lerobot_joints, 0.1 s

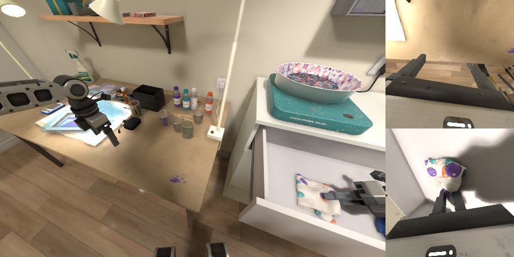R joints 108 109 -142 82 136 -64 -24, 242 -492 796, 27 61 -74, -30 -68 -67, 18. L joints 97 54 -109 88 95 -77 -1, 487 317 901, 0 0 -100, -56 -83 0, 110. Torso joints 403. Base. Camera 122 -5 1280, 72 -5 -70, -7 -100 0
{"right_j1.pos": 108.1, "right_j2.pos": 108.7, "right_j3.pos": -141.6, "right_j4.pos": 82.5, "right_j5.pos": 136.2, "right_j6.pos": -64.2, "right_j7.pos": -24.3, "right_grip.pos": 16, "left_j1.pos": 97.3, "left_j2.pos": 53.8, "left_j3.pos": -109.4, "left_j4.pos": 87.7, "left_j5.pos": 95.1, "left_j6.pos": -76.8, "left_j7.pos": -1.3, "left_grip.pos": 100, "t1.pos": 403.1, "forward.pos": 0.0, "left.pos": 0.0, "turn_left.pos": 0.0}

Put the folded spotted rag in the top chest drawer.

{"right_j1.pos": 107.0, "right_j2.pos": 109.4, "right_j3.pos": -139.3, "right_j4.pos": 83.3, "right_j5.pos": 135.2, "right_j6.pos": -65.0, "right_j7.pos": -23.3, "right_grip.pos": 34, "left_j1.pos": 97.3, "left_j2.pos": 53.7, "left_j3.pos": -109.4, "left_j4.pos": 87.7, "left_j5.pos": 95.1, "left_j6.pos": -76.8, "left_j7.pos": -1.3, "left_grip.pos": 100, "t1.pos": 403.1, "forward.pos": 0.0, "left.pos": 0.0, "turn_left.pos": 0.0}
